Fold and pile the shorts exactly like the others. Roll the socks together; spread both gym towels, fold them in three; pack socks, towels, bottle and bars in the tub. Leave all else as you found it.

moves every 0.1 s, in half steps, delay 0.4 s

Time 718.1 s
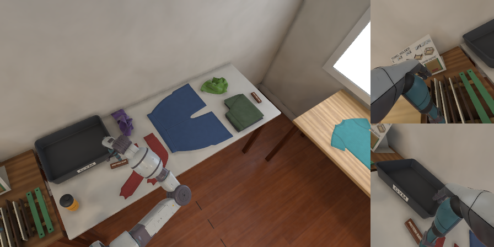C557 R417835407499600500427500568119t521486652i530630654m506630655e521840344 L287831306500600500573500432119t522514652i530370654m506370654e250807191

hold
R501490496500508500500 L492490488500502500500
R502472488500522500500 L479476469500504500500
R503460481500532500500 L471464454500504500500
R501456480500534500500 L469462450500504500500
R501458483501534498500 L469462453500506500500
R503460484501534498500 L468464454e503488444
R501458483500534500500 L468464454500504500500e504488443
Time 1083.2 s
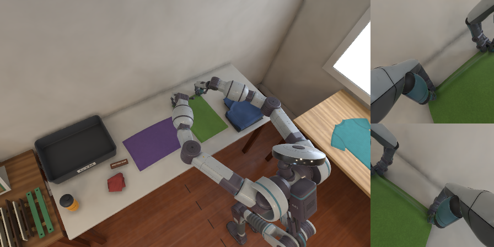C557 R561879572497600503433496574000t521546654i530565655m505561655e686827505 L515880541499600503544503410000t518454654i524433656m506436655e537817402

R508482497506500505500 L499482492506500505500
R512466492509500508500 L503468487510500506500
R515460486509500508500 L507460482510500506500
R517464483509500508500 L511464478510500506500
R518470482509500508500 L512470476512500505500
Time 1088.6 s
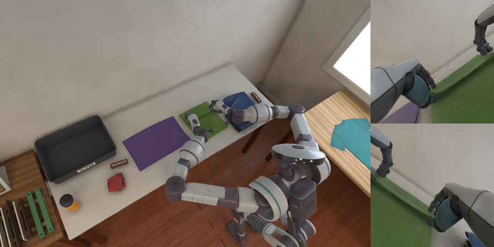C557 R590876532464584540444446562021t521537653i530580656m506577655e741844507 L542876500476584549537554425024t521464654i530420656m506417656e516829349

R503494497486500488500i500499500 L501494496481500492500
R503494497488500490500 L503494497484500491500
R503496497489500491500 L503496497487500494500
R500496497492500494500 L501496498493500496500
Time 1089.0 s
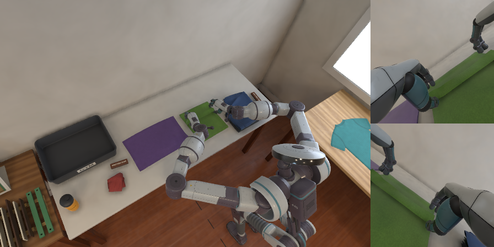C557 R591876531472591531439458568035t521530653i530586655m506586654e738838509 L543875499482591538540542418035t521470653i530415655m506415654e516823352

hold
R500500500
hold
hold
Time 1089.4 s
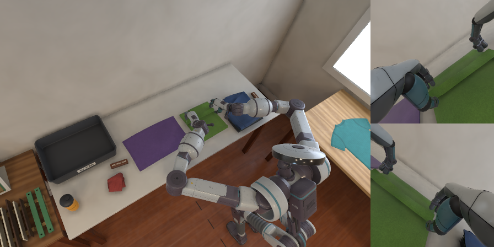C557 R591875530479595524437468571035t521530653i530585655m506586654e736834509 L543875498486595528542531415034t521469653i530415655m506415654e516817354

hold
hold
R501498498
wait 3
R492502509492500494500 L495502509490500497500
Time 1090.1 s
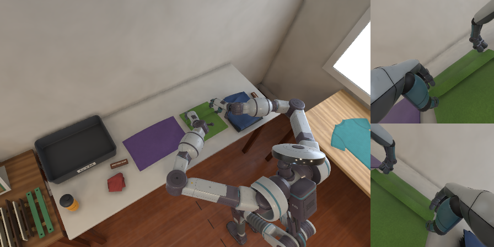C557 R591875530480595523436469571035t521530653i530585655m506586654e736833510 L543875498487595528542531414034t521469653i530415655m506415654e516817354

R487504518485500487500 L489504517481500492500
R487508518482500484500e466476505 L489508519479500490500
R492512512483500486500e469478505 L492514512479500490500
R499510502485500487500 L500510500479500490500
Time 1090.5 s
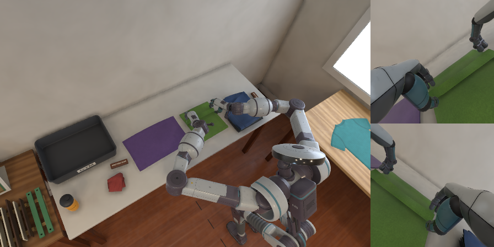C557 R592875530480595522436470571035t521530653i530585655m506586654e736833510 L543875498487595527542530414034t521469653i530415655m506415654e516817354

R506506492486500488500 L508506491482500490500e506482518
R510500485488500490500 L510500485487500494500
R511498483492500491500 L511498483490500497500
R511500481 L513500482
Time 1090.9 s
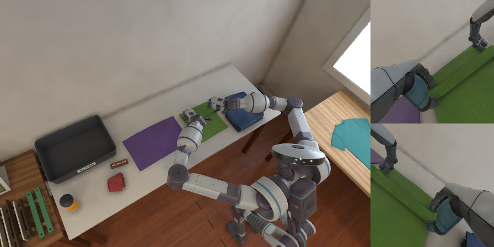C557 R590877533491599510434486574035t521530653i530585655m506586654e730829511 L541877501494599512543513411034t521469653i530415655m506415654e518813361

R511500481 L513498482498500499500
R513500482498500499500 L511498481498500499500
R511498481497500497500 L511498481497500497500
hold
